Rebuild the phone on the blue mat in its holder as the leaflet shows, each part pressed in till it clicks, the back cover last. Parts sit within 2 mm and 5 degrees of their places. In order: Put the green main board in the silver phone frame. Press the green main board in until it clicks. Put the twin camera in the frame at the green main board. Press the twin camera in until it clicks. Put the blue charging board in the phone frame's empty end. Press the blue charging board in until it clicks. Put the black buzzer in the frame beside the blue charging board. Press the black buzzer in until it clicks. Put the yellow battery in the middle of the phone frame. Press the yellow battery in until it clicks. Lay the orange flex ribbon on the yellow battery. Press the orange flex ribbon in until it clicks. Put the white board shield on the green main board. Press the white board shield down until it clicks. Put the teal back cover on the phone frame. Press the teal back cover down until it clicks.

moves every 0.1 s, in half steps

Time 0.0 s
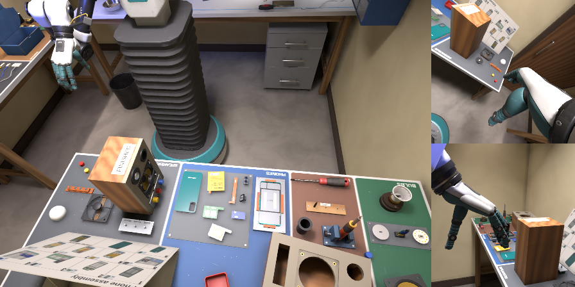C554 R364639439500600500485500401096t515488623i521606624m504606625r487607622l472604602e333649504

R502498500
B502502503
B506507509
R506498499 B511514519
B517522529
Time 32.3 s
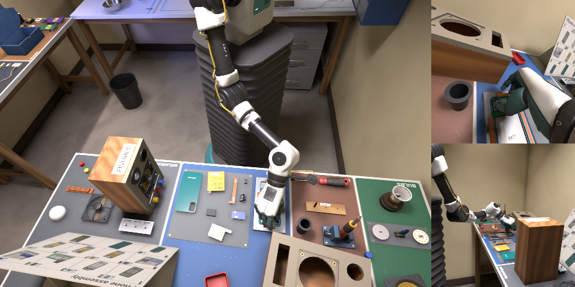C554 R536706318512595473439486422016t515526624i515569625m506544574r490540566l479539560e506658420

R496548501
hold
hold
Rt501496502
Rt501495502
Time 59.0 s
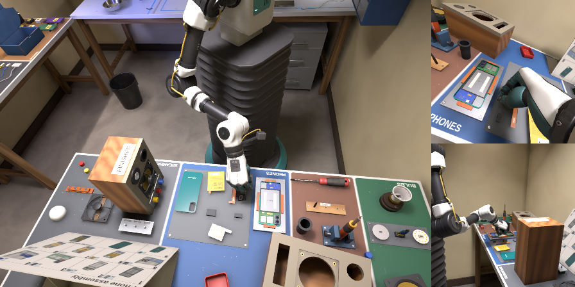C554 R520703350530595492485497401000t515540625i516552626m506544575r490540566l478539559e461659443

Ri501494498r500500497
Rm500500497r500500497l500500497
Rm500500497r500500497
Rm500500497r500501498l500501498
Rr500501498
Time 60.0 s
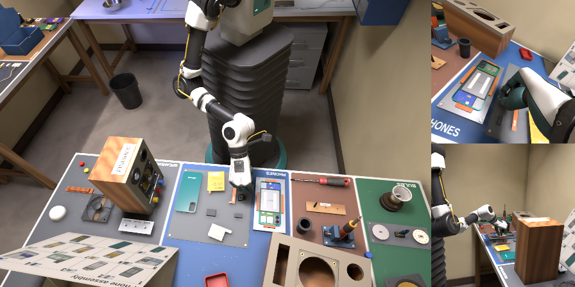C554 R519704347525596489484493402000t515536624i516557627m507544572r490541563l478540557e463660443

R481508471486504502500t500494500r500500502l500500502
R483508473486504502500
R483508475489504504500i499501500r500500502l500499501
R488504480491502504500r500499501
R492506489r500499501l501499501
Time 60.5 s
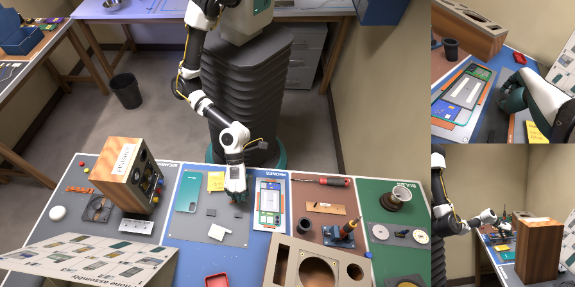C554 R514706340522595478481482403009t515530624i515564626m507544574r490541566l478539559e462659441

R493510497496500501500
R492508501
R491502504
R491496504
R490496502
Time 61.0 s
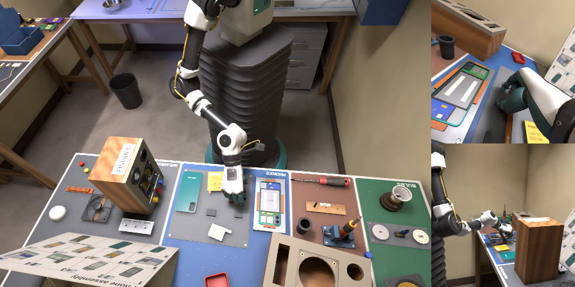C554 R512708340522595477481481404009t515529624i515564626m507544574r490540566l479539560e460659441

R490496502
R490498502
R492494503
R496492501
R498488500
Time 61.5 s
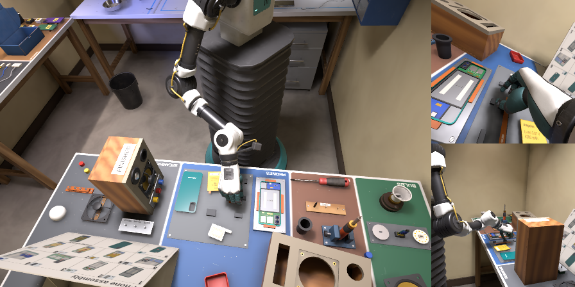C554 R509707340522595477481481404009t515529624i515564626m507544574r490540566l479539560e457657441

R498490502502500500500
R497494509510498498500
R499498514518496497500
R499500518524494498500
R499500516522494498500
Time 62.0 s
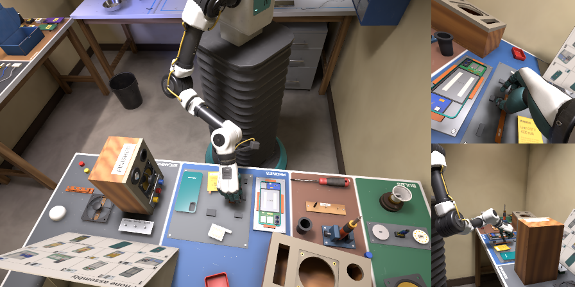C554 R509707343524596487483491402009t515529624i515564626m507544574r490540566l479539560e454655439

R500500512514496498500
R501498506506498499500
hold
hold
hold
